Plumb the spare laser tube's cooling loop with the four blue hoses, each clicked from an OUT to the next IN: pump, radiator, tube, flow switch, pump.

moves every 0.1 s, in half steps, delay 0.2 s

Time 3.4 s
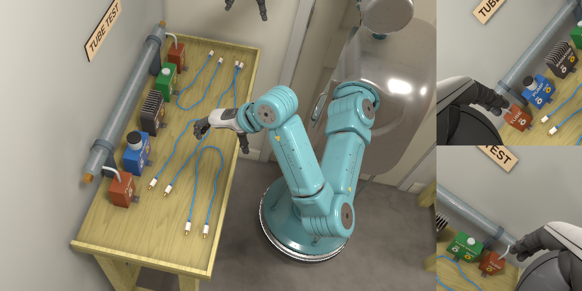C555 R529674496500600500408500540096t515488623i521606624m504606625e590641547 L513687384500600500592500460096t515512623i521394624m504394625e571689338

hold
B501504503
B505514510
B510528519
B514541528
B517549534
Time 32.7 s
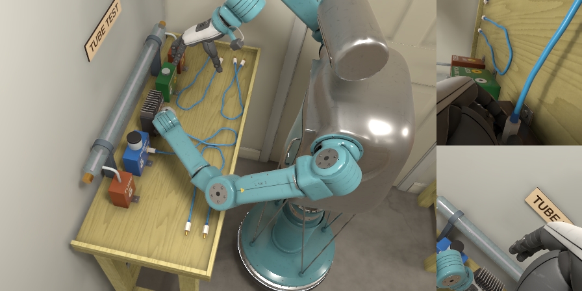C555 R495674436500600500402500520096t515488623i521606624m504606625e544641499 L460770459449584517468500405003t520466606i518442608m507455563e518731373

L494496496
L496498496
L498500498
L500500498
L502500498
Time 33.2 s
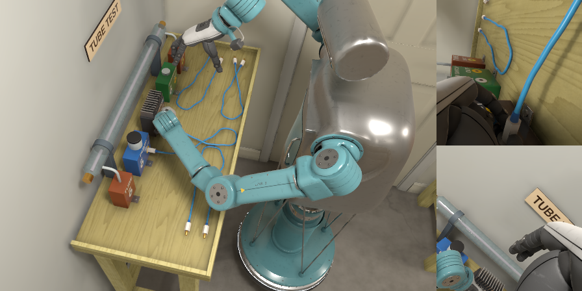C555 R495674436500600500402500520096t515488623i521606624m504606625e544641499 L460770459448584517468500405002t520466606i519442608m507455563e518731373

hold
L502500498
hold
hold
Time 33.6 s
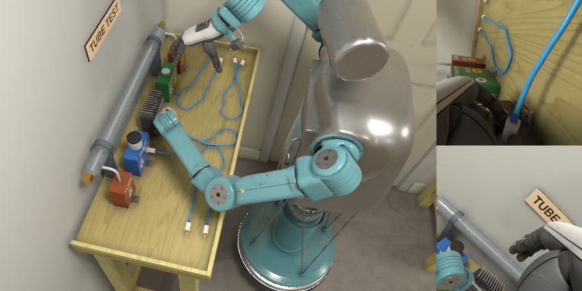C555 R495674436500600500402500520096t515488623i521606624m504606625e544641499 L460770459448584517469500405002t520466606i519442608m507455563e518731373

Lt499494497i501508496
L500500500t501500500i500501500
Lt500501500i500499500
Lt500502501i500498500
L500496500t500502500i500498499
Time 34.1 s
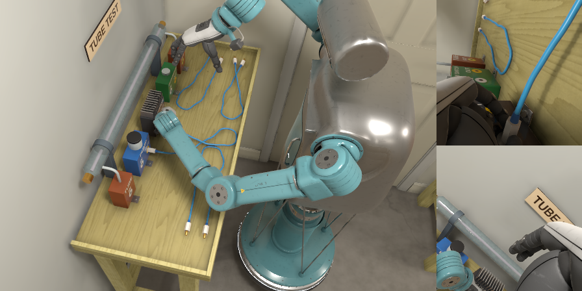C555 R495674436500600500402500520096t515488623i521606624m504606625e544641499 L460770459448584517469500405003t520466606i519441608m507455563e518731373

L500492500500498500500t500504501i500498499
L506482494500496500500t499507500i499492499m500501504
L516474486500494500500t498506501i498492500m500503505
L531468467500484502500t498503500i498495500m500500506
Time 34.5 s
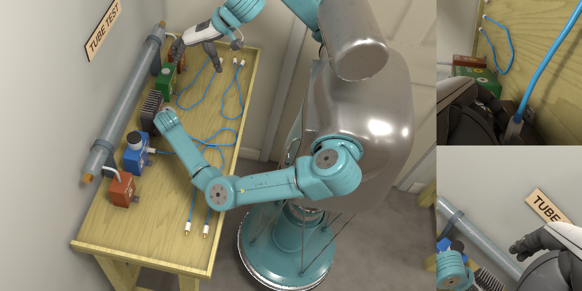C555 R495674436500600500402500520096t515488623i521606624m504606625e544641499 L460769459448584516470500405008t520470607i519438608m507455563e518731373

L546464447500472502500m500500506
L552468422502464500500t499500499m500500506
L549476404502458500500m500500505
L541486391500454500500
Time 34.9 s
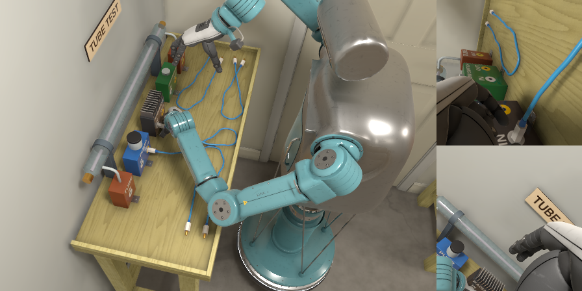C555 R495674436500600500402500520096t515488623i521606624m504606625e544641499 L466762452446583510481499402015t518474607i517432608m507456569e520734364

L533494385500452502500
L530500381498452502500
L528502379498452500500e558520434
L526502379498452500500e558514436
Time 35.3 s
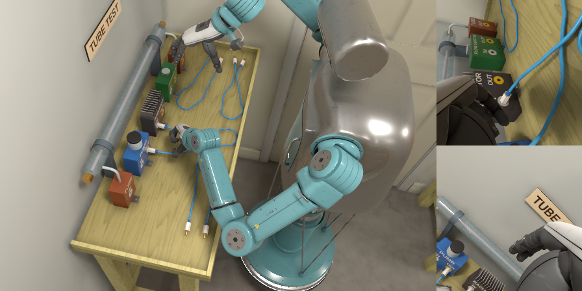C555 R495674436500600500402500520096t515488623i521606624m504606625e544641499 L476759425444583491517501402015t517474606i517432608m507456574e530741346

L528502379498452500500
L528502379498452500500
L526504379498450500500
L527508387498452500500
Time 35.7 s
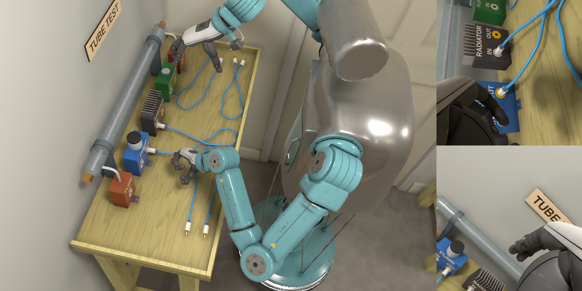C555 R495674436500600500402500520096t515488623i521606624m504606625e544641499 L482759399451582472550501413015t517474606i517432608m507456574e542743331

L525516397496454500500
L521526413496456500500
L518532431498462500500
L513528458498474500500
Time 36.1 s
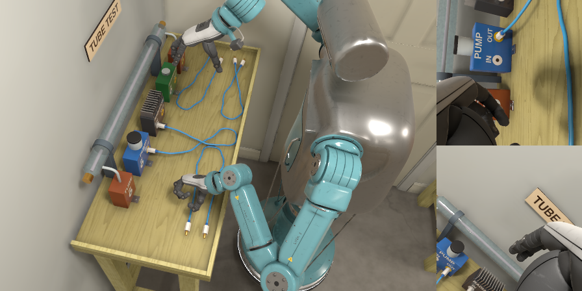C555 R495674436500600500402500520096t515488623i521606624m504606625e544641499 L488761376462582457576501435015t517474606i517432608m507456574e554741320

L507520476498484500500
L504510490498492500500
hold
hold
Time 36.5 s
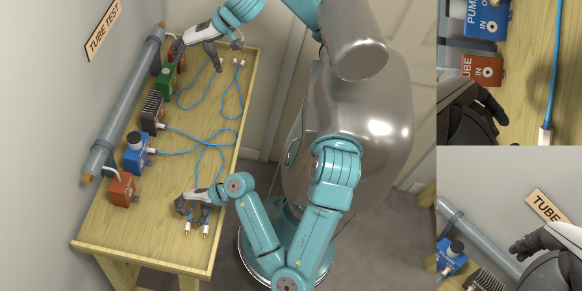C555 R495674436500600500402500520096t515488623i521606624m504606625e544641499 L491766367470582450586501449015t517474606i517432608m507456574e561742317

hold
L498504500500486500500t500501500i500499500
L498506500500468500500
L498508500500450500500
L498512498500440498500
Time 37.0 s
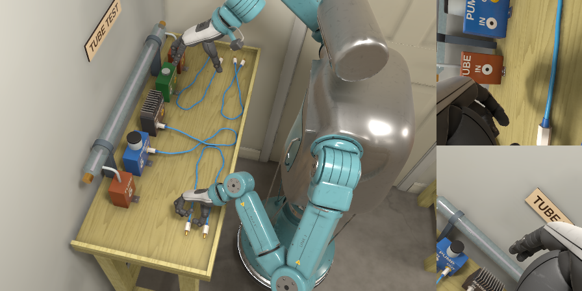C555 R495674436500600500402500520096t515488623i521606624m504606625e544641499 L491766367472581449588500453016t517474606i517432608m507456574e561743319

L498516500500440498500
L498522500498448500500
L498530500498466500500e508524556
L498536500500484500500e527524541
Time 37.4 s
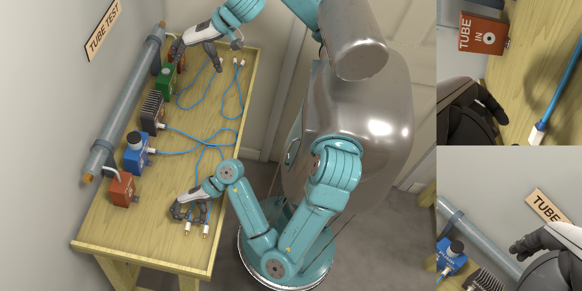C555 R495674436500600500402500520096t515488623i521606624m504606625e544641499 L491769366496582443600500492017t517475606i517431608m507456574e556752335

L500534500e529518525
L500526500t500497500i500503500e522510513
L500516500t500495500i500505500
L500508500
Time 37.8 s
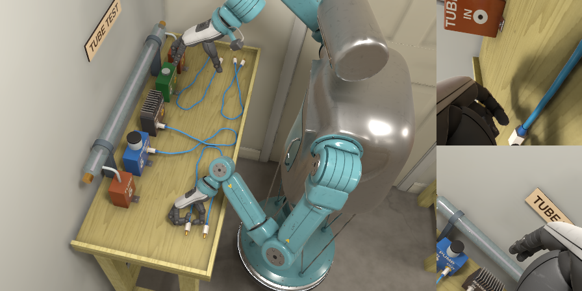C555 R495674436500600500402500520096t515488623i521606624m504606625e544641499 L492776366505582442600499508017t517475606i517431608m507456574e560757345

L500506500i500505500
Li500505500
L500502500t500499500
Lt500498500i500505500
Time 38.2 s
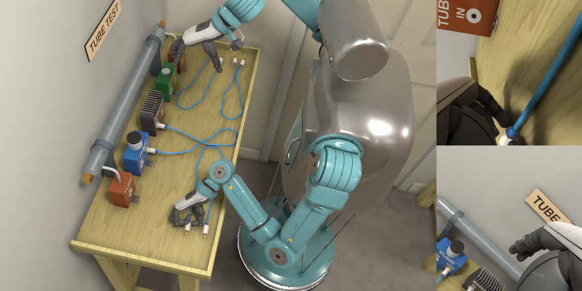C555 R495674436500600500402500520096t515488623i521606624m504606625e544641499 L492778366505582442600500508010t517471606i518435608m507456574e561757345

Lt500497500i500505500
Lt500501500i500502500
Lt501496498i501504498m500500499
Lt501490495i502509495m500500497
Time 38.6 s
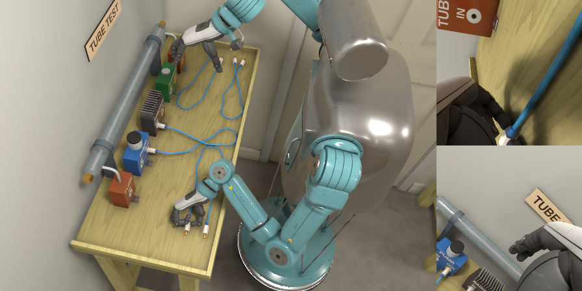C555 R495674436500600500402500520096t515488623i521606624m504606625e544641499 L491778366505582442600500508007t517469606i518439608m507456574e561757345

L500496500t502485493i503513492
L500484500500502500500m500500497
L492464504500512500500t501488495i501512494m500500497
L486450508500524500500t501493498i499508497m500500497
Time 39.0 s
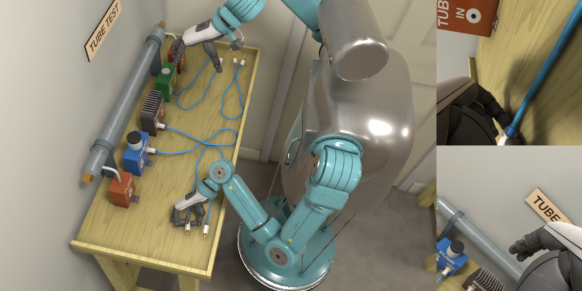C555 R495674436500600500402500520096t515488623i521606624m504606625e544641499 L491778366505582442600500508003t518467605i519442607m507456572e561757345

L476444517500540500500t501496499i499506498m500500497
L469446521502554500500i501506497m500500497
L461464525502566498500t501494497i501508496m500500497
L459484527502576498500t500492496i501509495m500500497
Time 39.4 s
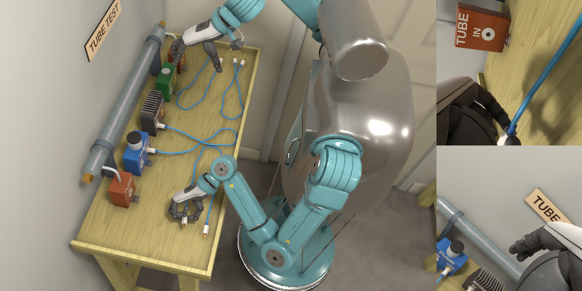C555 R495674436500600500402500520096t515488623i521606624m504606625e544641499 L488768368495582442600500490002t518466606i519442608m507456568e558755342

L457496529502580500500t500490495i502510494m500500497
L457498529504582500500t500489494i502511493m500499498
L459502527504582498500t501487493i503513492m500499498
L461504525504582496500
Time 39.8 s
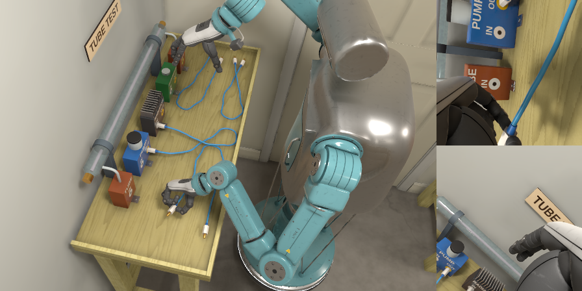C555 R495674436500600500402500520096t515488623i521606624m504606625e544641499 L478763375467582453581499441002t518466606i519442608m507456564e555749330

L465504523504582496500
L467506521502580496500
L462516517502572498500
L456526517502564498500
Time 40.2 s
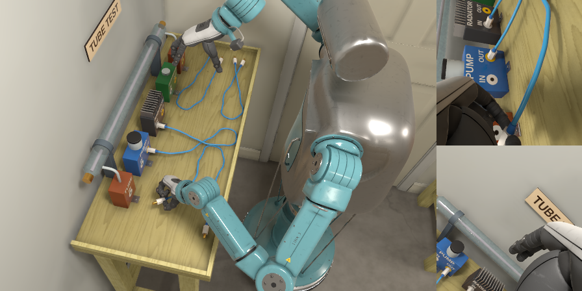C555 R495674436500600500402500520096t515488623i521606624m504606625e544641499 L470764382448584481533499405002t519466606i518442608m507455562e549736317

L454528515502548498500
L458526515502530500500
L470518511502516500500t500489495i502512493
L484510504t500494497i502508495
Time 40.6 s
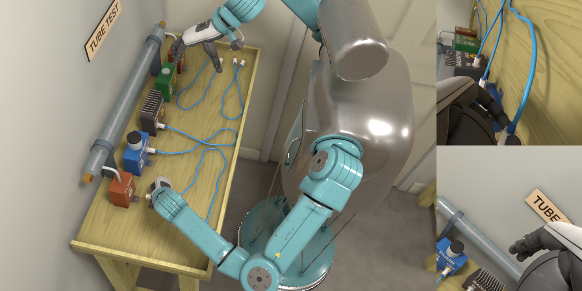C555 R495674436500600500402500520096t515488623i521606624m504606625e544641499 L461768386447584506487499401002t519466605i518442608m507455562e538730319

L494502500t499496498i501506496
hold
L500500500
hold
